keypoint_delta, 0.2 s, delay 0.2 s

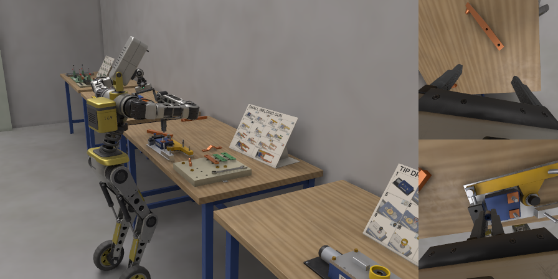R -282 699 2421, 1 100 0, 51 -1 -86, 13. L -431 605 2786, 26 97 -2, -97 26 1, 110. Base. Camera 1664, 0 30 95, 100 0 0

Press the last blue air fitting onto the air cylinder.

R480514527507499490494500512 L500500500500500500500500500 B500500500
